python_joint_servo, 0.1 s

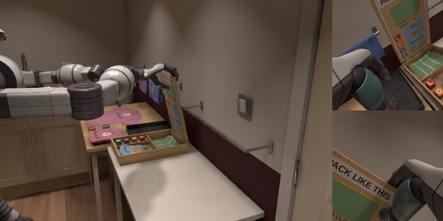R joints 113 10 -89 86 6 -64 86, 907 239 1220, 73 16 -67, 65 15 74, 42, tips 21 27 153, 30 90 155, 6 89 154. L joints 9 78 17 118 57 -53 37, 649 509 1042, 22 -5 -97, -97 -8 -21, 42, tips 21 -27 153, 30 -89 155, 6 -89 155. Torso joints 475. Base. Camera 693 -1214 1543, 12 94 -31, 99 -13 -1
right.servo_j([1.977, 0.168, -1.558, 1.507, 0.097, -1.121, 1.508])
right.gripper.move(0.042)
right.move_thumb(0.021, 0.027, 0.153)
right.move_index(0.030, 0.090, 0.155)
right.move_middle(0.006, 0.089, 0.154)
left.servo_j([0.162, 1.355, 0.289, 2.063, 0.994, -0.928, 0.638])
left.gripper.move(0.042)
left.move_thumb(0.021, -0.027, 0.153)
left.move_index(0.030, -0.089, 0.155)
left.move_middle(0.006, -0.089, 0.155)
torso.move(0.475)
base.move(0.000, 0.000, 0.000)

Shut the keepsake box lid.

right.servo_j([1.973, 0.174, -1.556, 1.527, 0.094, -1.135, 1.508])
right.gripper.move(0.041)
right.move_index(0.030, 0.088, 0.154)
right.move_middle(0.006, 0.090, 0.154)
left.move_thumb(0.022, -0.027, 0.153)
